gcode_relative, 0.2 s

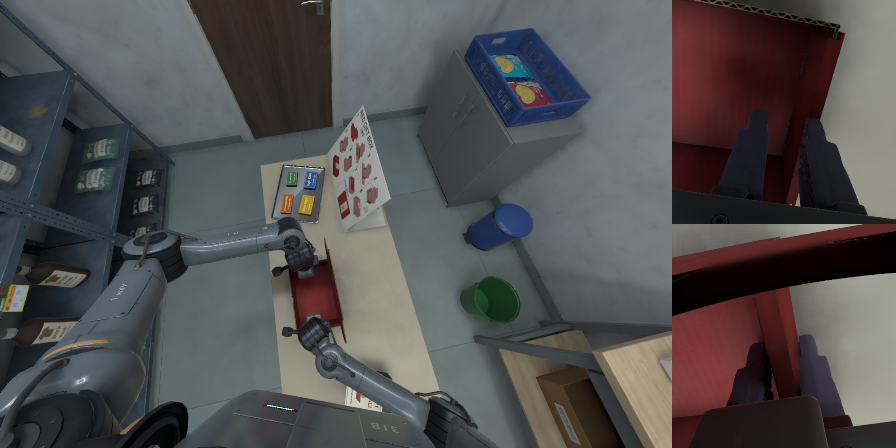R 154 64 33, 2 1 -100, -93 -36 -2, 23. L 348 134 82, 1 0 -100, 94 35 1, 26. Base. Head 9 69. Camera 216 9 918, 36 5 -93, 15 -99 0

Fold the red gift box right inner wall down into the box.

T1 G91 G1 X0.3 Y0.0 Z-0.4 A-0.4 B-0.1 C-0.3 S15.4
T2 G91 G1 X0.0 Y0.0 Z0.0 A0.0 B0.0 C0.0 S26.2
